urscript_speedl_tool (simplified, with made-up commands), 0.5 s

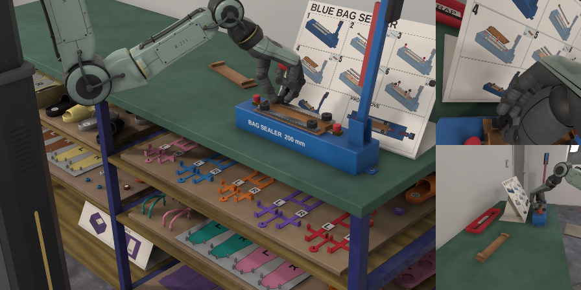R 112 704 1612, 0 100 1, 98 -1 18, 13, tips 9 41 146, 31 69 149, 10 76 152, -14 50 69. Base. Camera 795, -2 46 89, 100 5 0

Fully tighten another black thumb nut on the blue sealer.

speedl(in_tool([0.000, 0.000, 0.000, -0.01, 0.00, 0.45]), a=5)
rq_move(255)
set_thumb([0.012, 0.002, -0.004])
set_index([0.000, 0.002, 0.001])
set_middle([-0.001, -0.005, -0.005])
set_ring([0.000, 0.004, -0.001])
set_base([0.000, 0.000, 0.000])
